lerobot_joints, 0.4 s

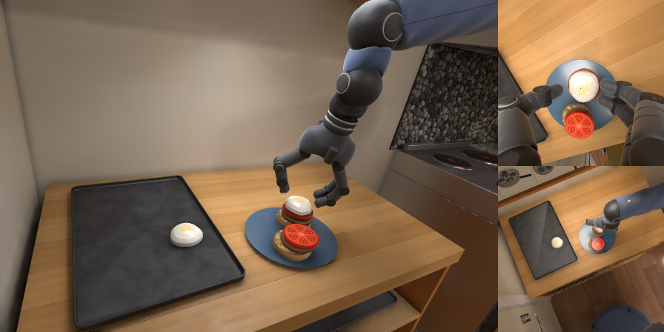R joints 98 57 -116 121 -67 -20 -69, 672 -353 972, 24 -5 -97, -75 -65 -15, 61, tips 0 -42 168, 15 41 170, -15 41 170. Torso joints 829. Base. Camera 403 183 1282, 58 -71 -41, -72 -67 14
{"j1.pos": 98.2, "j2.pos": 57.4, "j3.pos": -116.2, "j4.pos": 121.3, "j5.pos": -67.1, "j6.pos": -19.8, "j7.pos": -69.0, "grip.pos": 40, "thumb_x.pos": 0.0, "thumb_y.pos": -42.1, "thumb_z.pos": 168.3, "index_x.pos": 15.2, "index_y.pos": 41.3, "index_z.pos": 170.1, "middle_x.pos": -15.2, "middle_y.pos": 41.1, "middle_z.pos": 169.9, "t1.pos": 829.4, "forward.pos": 0.0, "left.pos": 0.0, "turn_left.pos": 0.0}

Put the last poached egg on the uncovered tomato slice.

{"j1.pos": 98.6, "j2.pos": 56.1, "j3.pos": -115.6, "j4.pos": 122.1, "j5.pos": -67.9, "j6.pos": -20.8, "j7.pos": -66.9, "grip.pos": 40, "thumb_x.pos": 0.0, "thumb_y.pos": -42.5, "thumb_z.pos": 168.9, "index_x.pos": 15.2, "index_y.pos": 41.1, "index_z.pos": 170.1, "middle_x.pos": -15.2, "middle_y.pos": 41.1, "middle_z.pos": 170.9, "t1.pos": 829.5, "forward.pos": 0.0, "left.pos": 0.0, "turn_left.pos": 0.0}
